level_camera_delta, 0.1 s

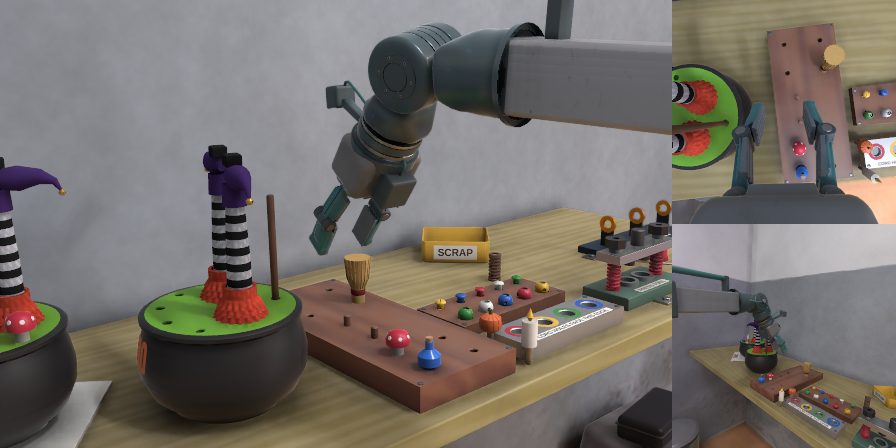R 2 217 815, -32 81 50, 84 -1 54, 44. Camera 1152, -1 24 97, 100 3 0

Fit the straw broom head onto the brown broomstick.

R520518562493506497504
